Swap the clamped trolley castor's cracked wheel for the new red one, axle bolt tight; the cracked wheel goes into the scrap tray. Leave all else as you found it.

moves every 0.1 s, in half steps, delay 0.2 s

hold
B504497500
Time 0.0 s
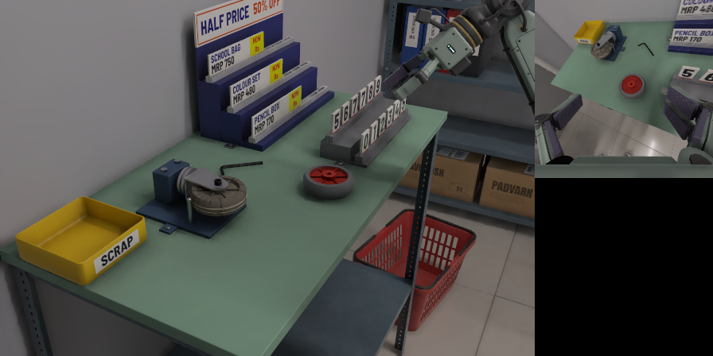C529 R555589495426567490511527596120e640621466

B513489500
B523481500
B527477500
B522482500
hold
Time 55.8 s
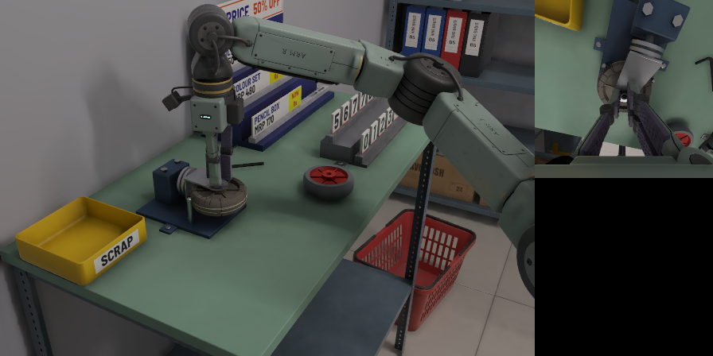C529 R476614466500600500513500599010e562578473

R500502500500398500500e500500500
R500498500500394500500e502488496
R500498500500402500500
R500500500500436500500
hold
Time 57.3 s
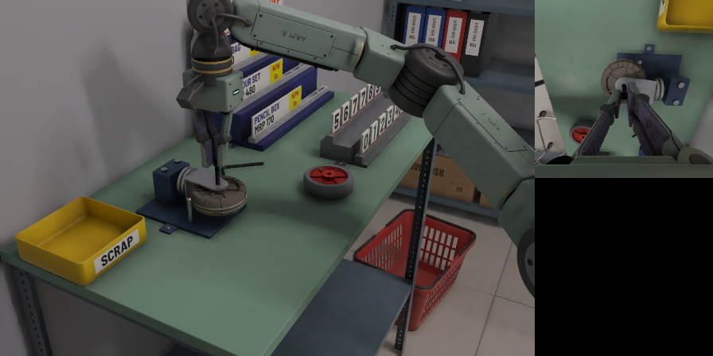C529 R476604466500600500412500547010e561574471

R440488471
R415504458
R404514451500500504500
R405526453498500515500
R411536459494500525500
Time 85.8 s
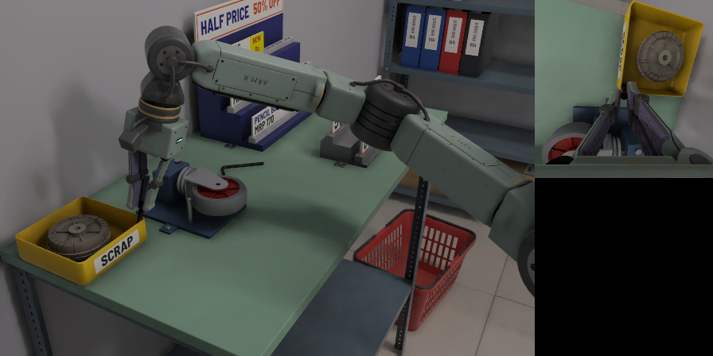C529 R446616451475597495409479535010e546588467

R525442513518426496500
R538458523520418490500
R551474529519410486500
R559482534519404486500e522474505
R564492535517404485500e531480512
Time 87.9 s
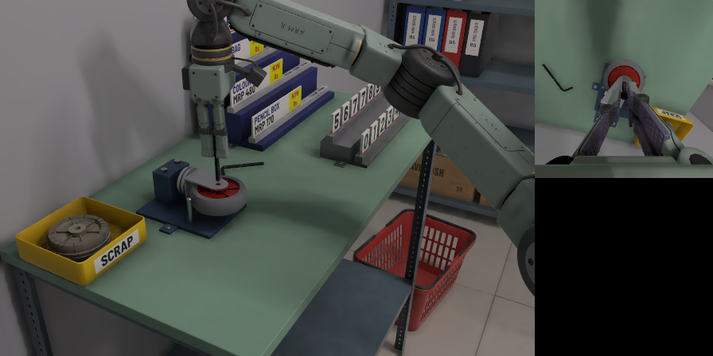C529 R476601467500600499476499403010e559575470

R500510500500542500500
R500512500500542500500
R500512500500540500500
R500512500500540500500
R500510500501540502500
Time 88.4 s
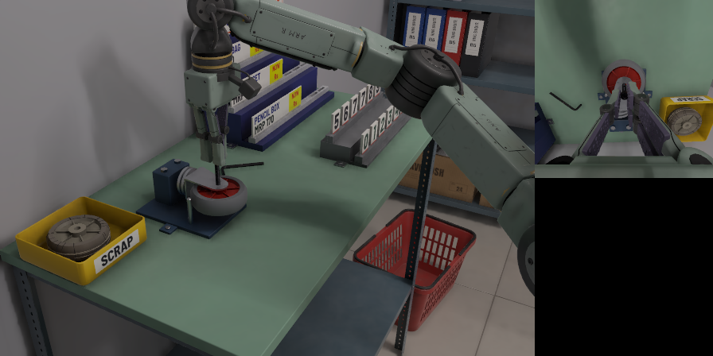C529 R476604467500600499443500418010e560575471

R500510500501538502500
R502510499500532500500
R500510500498520501500
R500512500498510501500
R500512500
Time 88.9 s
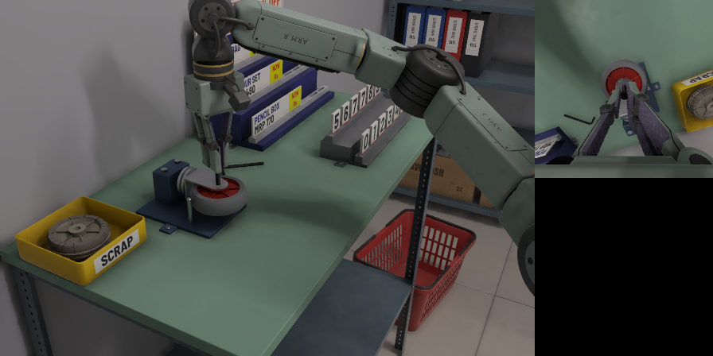C529 R476608466499600500418499443010e562575472

R500510500
R500510500
R500512500
R500512500
R500510500
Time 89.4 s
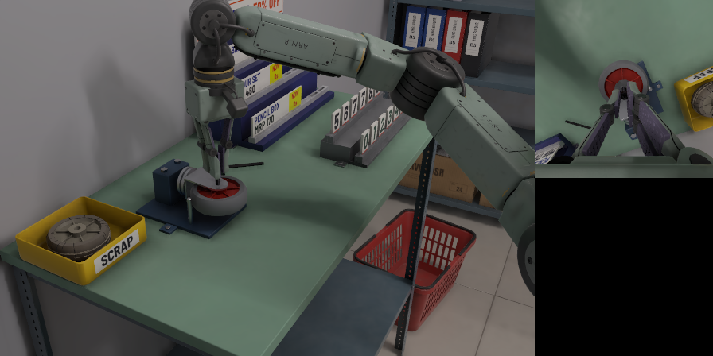C529 R476610466499600499416499445010e562576472

R500510500
R500510500
R500510500
R500510500
R500510500
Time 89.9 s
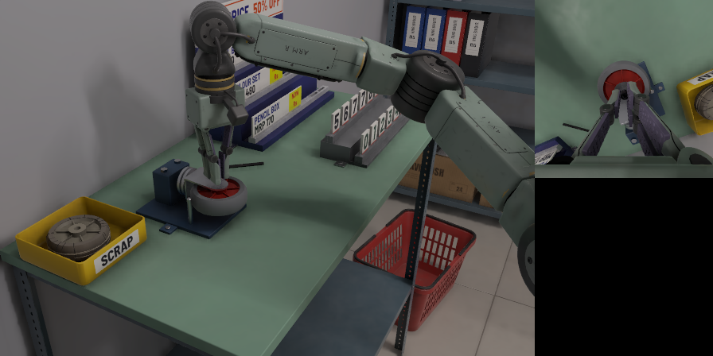C529 R476613467499600499416499445010e563578473

R500500500
hold
hold
hold
hold
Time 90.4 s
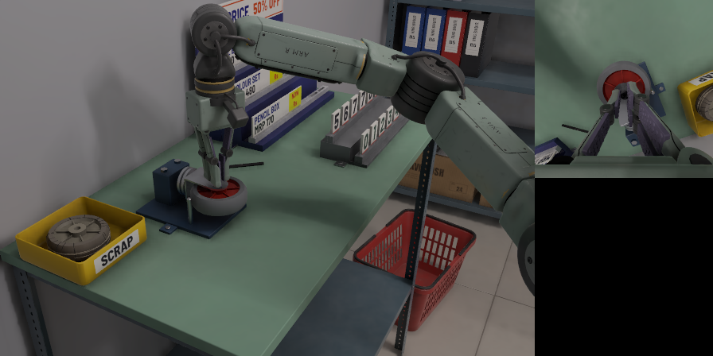C529 R476614466499600499416499445010e563578473

hold
R499502498502516499500
R499504498502536496500
R497504499502566496500
R497504499502592499500
R498504501500608500500
R498504501500612500500
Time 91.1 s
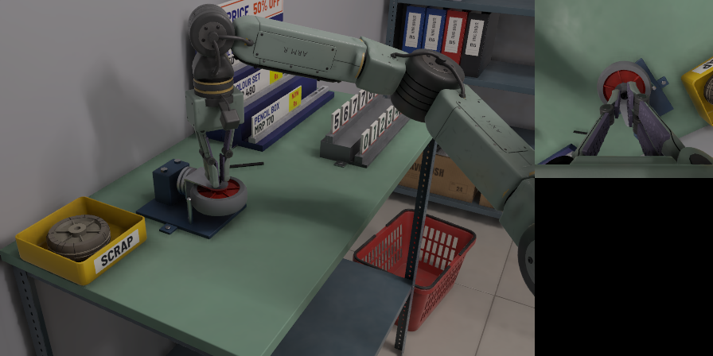C529 R476614466500600500406500467010e562577472

R498504501500612500500
R498504501501610502500
R498504501503612501500
R498504501502610499500
R498504501500612500500
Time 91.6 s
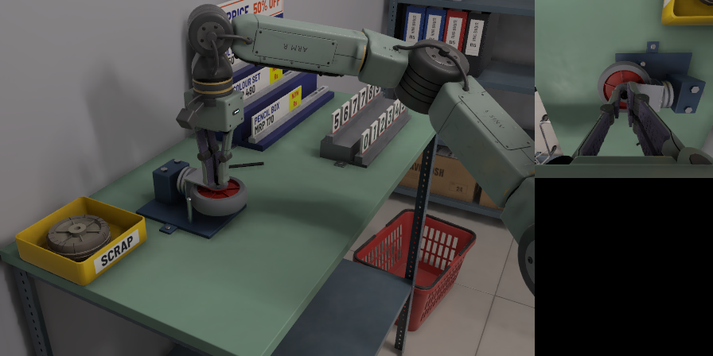C529 R476614466500600500419501559010e563573471

R499504503500610500500
R499504503500612500500e503494498
R501504502502610499500
R501504502502612499500e503498501
R501504502500610500500e500508504
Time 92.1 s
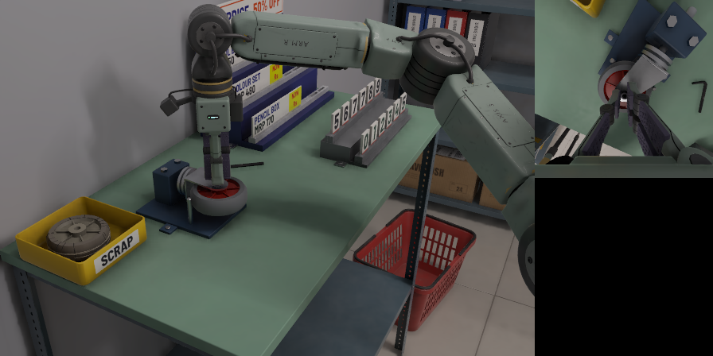C529 R476614466500600499503501600010e564568469

R501504502500612500500
R501504502500612500500e502496499
R501504502502612499500e502504503
R503504501500612500500
R503504501500610500500e501504502
